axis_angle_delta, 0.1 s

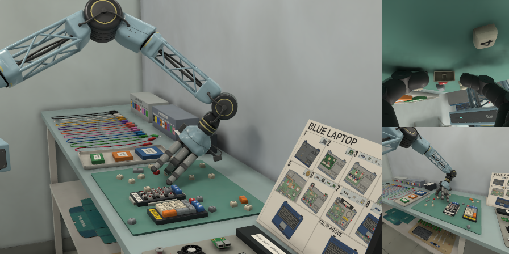R 650 -183 17, -53 35 -77, -70 -70 16, 46, tips 0 -37 157, 30 124 157, 0 32 161, -30 124 158. Camera -205 -1581 561, 54 81 -24, 83 -56 -1

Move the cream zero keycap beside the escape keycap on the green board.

position: 0.1 0.2 -0.2; rotation: -0.39 0.88 0.28 0.3; gripper: 5.0; thumb: 0.0 -0.5 0.3; index: 0.0 0.1 0.0; middle: 0.0 0.0 -0.1; ring: 0.0 0.1 -0.1
